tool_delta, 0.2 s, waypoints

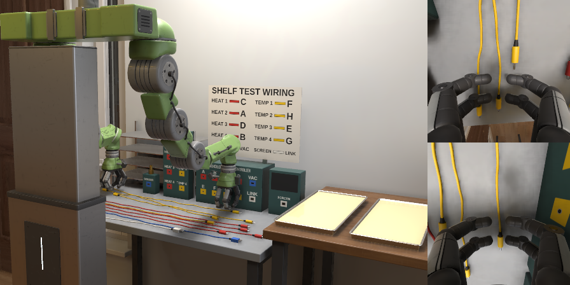R 61 535 1847, 0 100 0, 49 0 87, 20, tips 18 -18 130, 18 18 130, -18 18 130, -18 -18 130. L -457 532 2132, 0 100 0, -61 0 -80, 22, tips 19 19 130, 18 -19 130, -18 -18 130, -18 19 130. Base. Camera 1351, 0 14 99, 100 -1 0

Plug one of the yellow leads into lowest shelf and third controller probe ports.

R489503511500500501496t500503498i500495497m500494497r500506497 L479499511500500500495t500497499i500505498m500505498r500495498 B500500500
